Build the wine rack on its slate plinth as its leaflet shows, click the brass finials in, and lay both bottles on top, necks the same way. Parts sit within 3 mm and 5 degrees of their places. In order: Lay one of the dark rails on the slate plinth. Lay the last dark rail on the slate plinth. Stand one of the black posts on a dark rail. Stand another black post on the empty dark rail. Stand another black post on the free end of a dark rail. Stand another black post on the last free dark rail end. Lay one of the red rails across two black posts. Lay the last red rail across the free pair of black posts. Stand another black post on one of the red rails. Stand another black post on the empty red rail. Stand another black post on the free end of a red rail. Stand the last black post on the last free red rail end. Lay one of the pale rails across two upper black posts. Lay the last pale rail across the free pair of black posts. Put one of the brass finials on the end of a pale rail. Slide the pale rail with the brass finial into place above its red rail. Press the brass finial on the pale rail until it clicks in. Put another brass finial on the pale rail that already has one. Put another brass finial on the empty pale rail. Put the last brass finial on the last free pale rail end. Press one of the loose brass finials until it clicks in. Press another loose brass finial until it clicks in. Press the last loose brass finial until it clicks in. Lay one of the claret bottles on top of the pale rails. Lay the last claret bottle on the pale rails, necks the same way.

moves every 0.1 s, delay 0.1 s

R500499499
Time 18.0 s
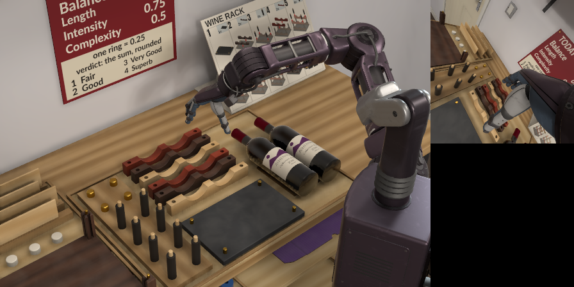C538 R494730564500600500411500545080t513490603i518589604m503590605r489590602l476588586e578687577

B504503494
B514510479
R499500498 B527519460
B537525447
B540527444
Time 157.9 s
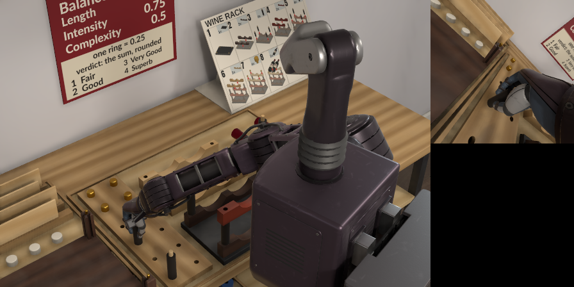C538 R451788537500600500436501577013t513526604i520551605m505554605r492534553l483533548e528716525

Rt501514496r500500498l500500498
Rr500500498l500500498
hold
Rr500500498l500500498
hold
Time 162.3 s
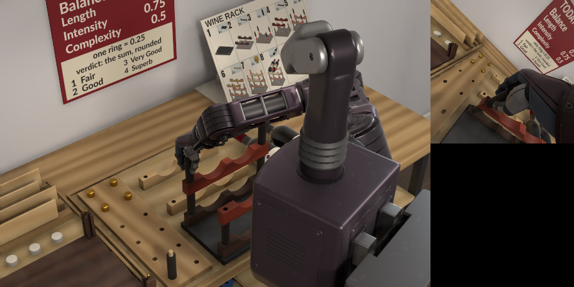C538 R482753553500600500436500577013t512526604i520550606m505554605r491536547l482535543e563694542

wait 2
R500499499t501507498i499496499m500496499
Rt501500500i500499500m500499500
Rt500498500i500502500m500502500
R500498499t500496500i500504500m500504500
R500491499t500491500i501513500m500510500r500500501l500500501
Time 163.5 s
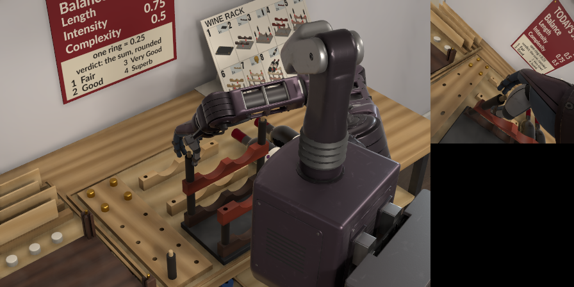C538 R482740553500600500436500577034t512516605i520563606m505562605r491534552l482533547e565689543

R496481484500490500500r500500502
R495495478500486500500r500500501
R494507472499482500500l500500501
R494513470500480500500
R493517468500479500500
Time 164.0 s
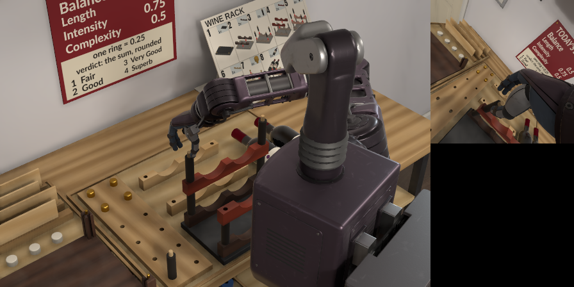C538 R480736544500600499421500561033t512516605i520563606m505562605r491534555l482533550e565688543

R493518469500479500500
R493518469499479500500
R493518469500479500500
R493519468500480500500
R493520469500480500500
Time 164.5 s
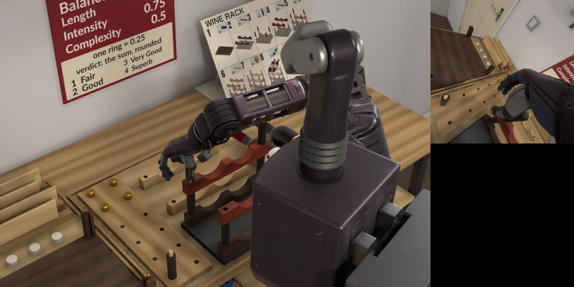C538 R477744530500600500405500530033t512516605i520563606m505562605r491534555l482533550e563692543

R493522469500480500500
R493525469500479500500
R493531469500480500500
R494536470499480500500
R495539477500485500500
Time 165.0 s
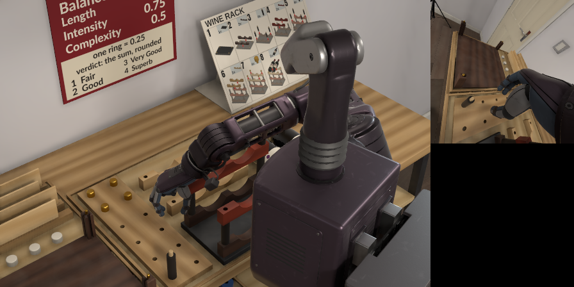C538 R474757515501600500400501497033t512516605i520563606m505562605r491534555l482533550e557699541

R497537483500489500500
R498530490500494501500
R499520495
R500510498
hold
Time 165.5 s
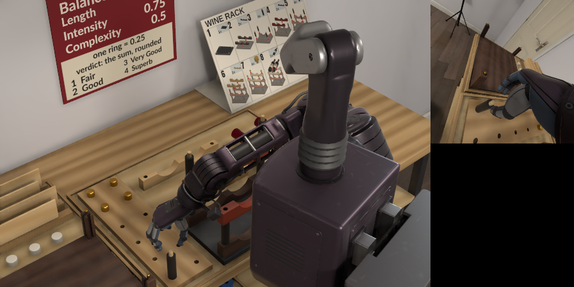C538 R473771509500600499401500483033t512516605i520563606m505562605r491534555l482533550e553705538

R500500499
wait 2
R500506500
R500513500501500499500
R500523499
R500528499
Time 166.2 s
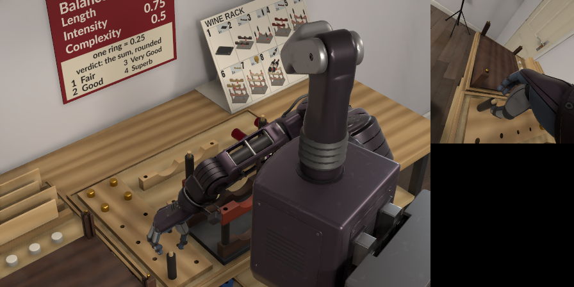C538 R473775509500600500401500483033t512516605i520563606m505562605r491534555l482533550e553707537

R501530499
R500525499t500505500i500493500m500495500
R500519499
R500512498t500505500i500493499m500495500
R500507498t500504500i500493499m500495500
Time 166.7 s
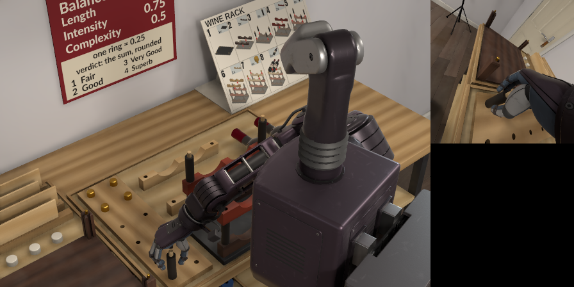C538 R473787510501600500401501483025t513520605i520557606m505558605r491534555l482533550e551713534

R500502499t500504500i500494500m500495500
Rt500504500m500495500
Rt500504500i500495500m500495500
Rt500501500i500497500m500499500
Rt500507498i499496498m500497498
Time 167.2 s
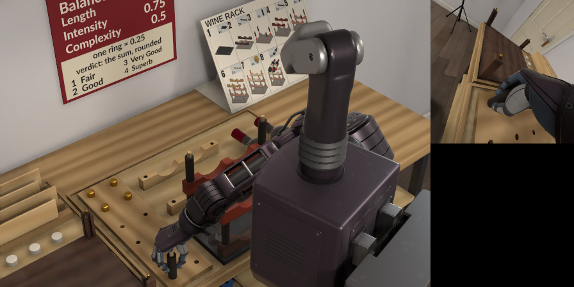C538 R473788509501600500401501483016t513523605i520550606m505553606r491534555l482533550e551713534

Rt501513496i499495498m500495497r500500498l501500498
Rt502517494i498493497m500493496
Rt502515495m500493497r500500497
R500496499t501515495i499492497m500492497l501500498
R500489499t501514496r500500498
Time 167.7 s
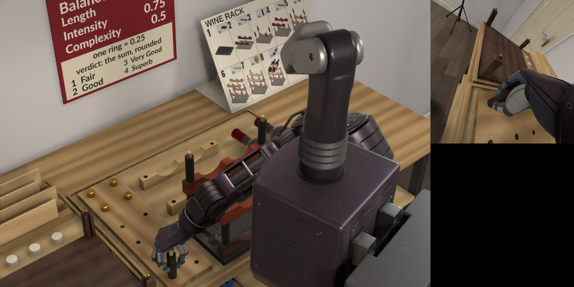C538 R473788509501600500401501483013t513525604i520550605m505553605r491534553l482533548e551713534

R500479499r500500498l500500498
R501469500e505481510
R505459502500501500500i498494498r500500498l500500498
R512452506500503500500
R519449510500505500500t502515496m499492497r500501498l501501498
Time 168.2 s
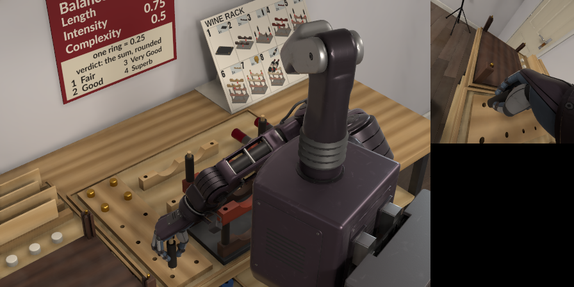C538 R474775510500600500401500484013t512525604i521549605m506553605r492534550l482533545e555704539

R526451514500506500500
R532455518500508500500
R536460520500509499500
R537464521500509499500i498493498r500501499l500501499
R536467521500509500500
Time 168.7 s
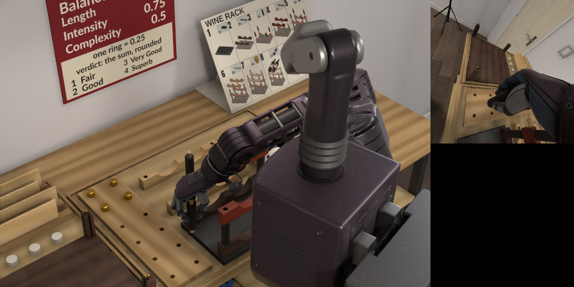C538 R489753519500600501400500496013t513525604i520549605m505553605r492534549l483534544e574690541

R534472519500508500500
R528477516500507500500
R520489511500505499500r500501499l500501500
R512503507500503499500
R505513503
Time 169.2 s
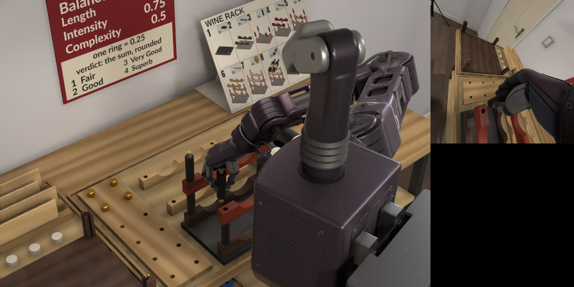C538 R502743527500600500400500508013t513525604i520550606m505553605r492536547l482535543e589682538

R501515501500501500500
R500512499
R500506499
hold
hold
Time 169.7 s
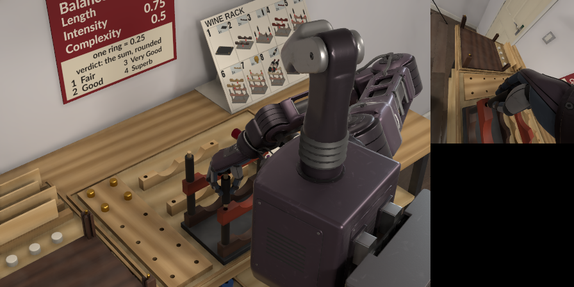C538 R504748528501600500400501509013t513525604i520550606m505553605r492536547l482536543e589683538

hold
hold
R499500499
R498500500
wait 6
R500501498499500500500
R500502497
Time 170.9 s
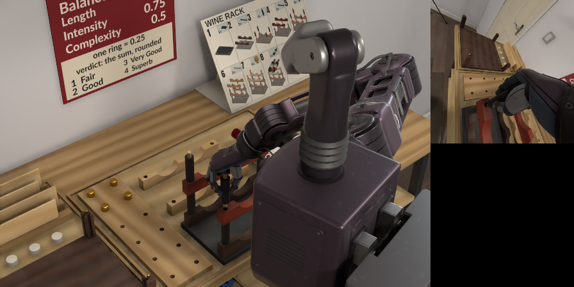C538 R503748528500600500400500509013t513525604i520550606m505553605r492536547l482536543e589683538

R500504496
R499503497
R499503498
R499502499t500515495
R500502499
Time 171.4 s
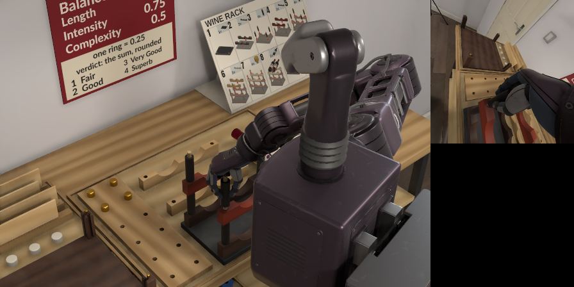C538 R503750527500600499400501509013t513525604i520550606m505553605r492536547l482536543e588684538

R500502499
R500503499
R499505499
R499506499
R499507499
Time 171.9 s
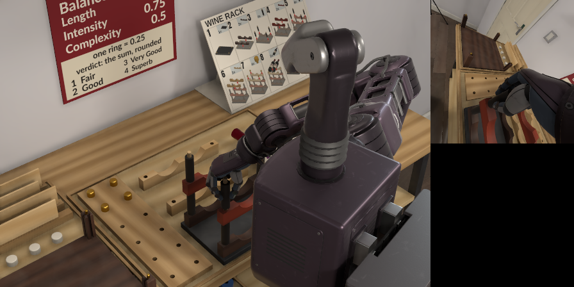C538 R503751527500600499400501509013t512525604i519549606m505553605r492536547l482536543e588685538

R500505499
hold
Rt502514495i499493497
hold
hold
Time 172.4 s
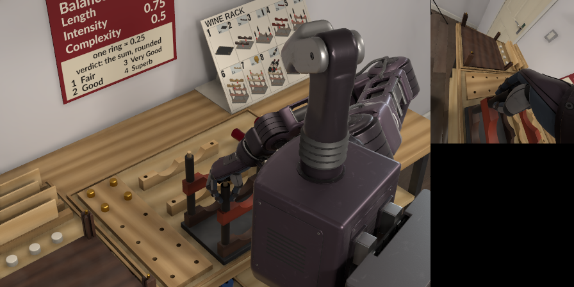C538 R503753527500600499400501509013t512525604i520549605m505553605r492536547l482536543e588685538

Rt501508498i500497499m500496498
R499499499t500500501i500500501m500500501
Rt500498500i500502500m500502500
R499498499t500496500i500504500m500504500
R499493499t500491499i500512499m500510499r500500501l500499501
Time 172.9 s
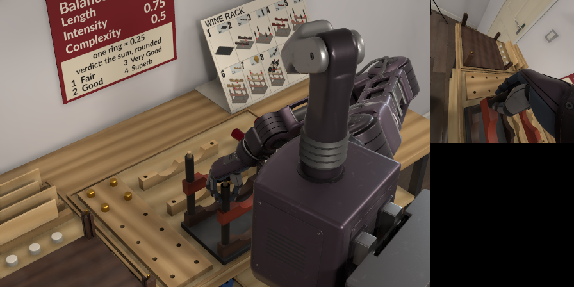C538 R503753527500600499400501509018t512523605i520551605m505555606r492536547l482536543e587685538

R500485499t501491500i500512500r500499504l501497503
R500474499t501496500m500505500r500499503l500499503
R500466499i500503500r500498505l500499505
R499463498499499500500r500500503
R499466498r499501503l500499503
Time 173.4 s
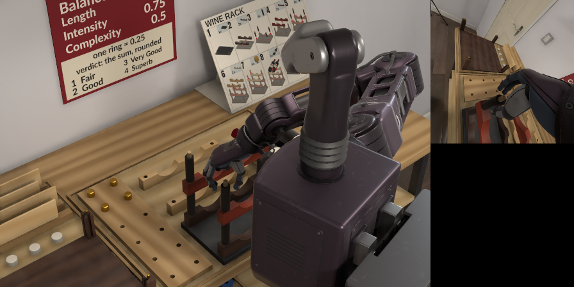C538 R503740527500600499400500509033t512516604i520562605m505563605r492534552l482533548e590681537

R499475499r500500502
R499483499r500499502
R499491499l501500501
hold
Rr500500501
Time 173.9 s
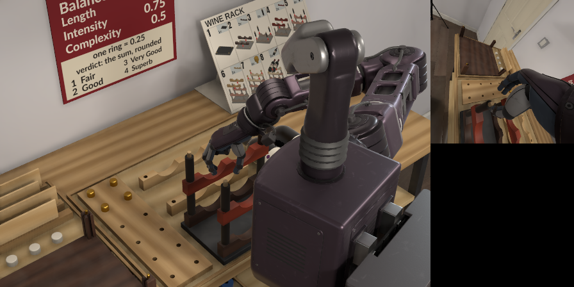C538 R503732527500600498400501508033t513516604i520562605m505563605r492534555l482533550e591678537

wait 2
B503497500
B513490500
B526480500
B537472500
B542468501
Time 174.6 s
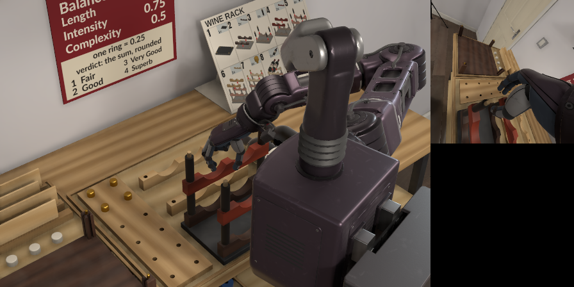C538 R502732534500600499400500509033t513516604i520562605m505563605r492534556l482533550e589679548

B540470501
B533475500
B519485500
hold
hold
